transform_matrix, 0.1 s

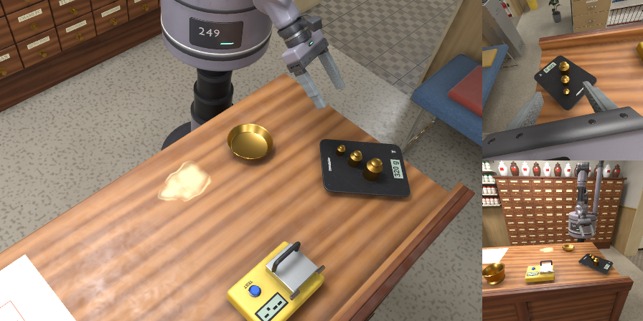R 419 281 1046, 43 59 -68, 81 -58 0, 79. Camera 1257 14 1835, -62 6 -79, -1 100 8
matrix: 0.398 0.811 0.429 0.419 0.554 -0.585 0.592 0.281 0.731 0.002 -0.682 1.046; gripper: 0.079

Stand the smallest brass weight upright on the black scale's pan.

done
